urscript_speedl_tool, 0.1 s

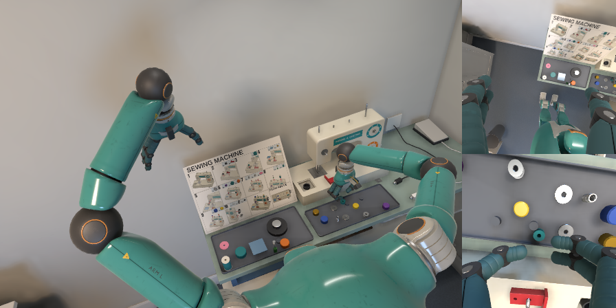R 283 1082 896, 1 100 -1, -88 0 -47, 29, tips 0 -24 129, 12 23 131, -12 23 131. L -245 534 648, -15 96 24, 90 2 44, 126, tips 0 75 145, 12 -74 147, -12 -74 147. Base. Camera 1136, -11 65 75, 99 17 0

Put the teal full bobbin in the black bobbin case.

speedl(in_tool([0.006, 0.001, 0.098, 0.00, 0.00, 0.00]), a=5) # right
rq_move(196) # right
set_thumb([0.000, 0.000, 0.000]) # right
set_index([0.000, 0.000, 0.000]) # right
set_middle([0.000, 0.000, 0.000]) # right
speedl(in_tool([0.000, 0.000, 0.000, 0.00, 0.00, 0.00]), a=5) # left
rq_move(0) # left
set_thumb([0.000, 0.000, 0.000]) # left
set_index([0.000, 0.000, 0.000]) # left
set_middle([0.000, 0.000, 0.000]) # left
set_base([0.000, 0.000, 0.00])
